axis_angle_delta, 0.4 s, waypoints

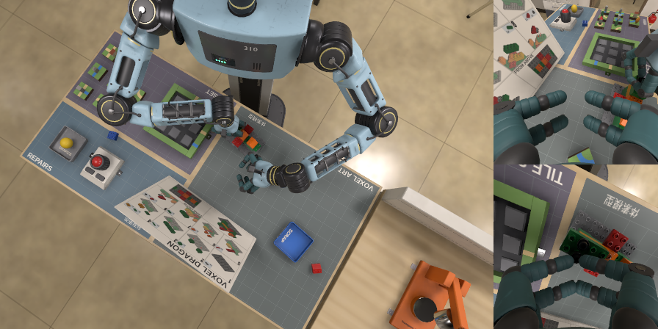R 244 -21 88, 0 0 -100, -3 100 0, 5, tips 19 -10 109, 19 12 109, -19 6 107, -19 -6 107. L 397 58 161, -1 -77 -64, -100 1 0, 20, tips 19 18 109, 19 -18 109, -19 -17 109, -19 18 109. Base. Camera 510 110 1115, -15 -4 -99, -20 98 -1

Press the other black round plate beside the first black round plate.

right position: -0.2 0.0 -0.4; gripper: 0.0; thumb: 0.0 0.6 -0.4; index: 0.0 -0.9 -0.6; middle: 0.0 -0.5 -0.4; ring: 0.0 0.5 -0.4
left position: 0.0 0.0 0.0; gripper: 2.0; thumb: 0.0 0.1 0.0; index: 0.0 0.0 0.0; middle: 0.0 -0.1 0.0; ring: 0.0 0.0 0.0
base: 0.0 0.0 0.0
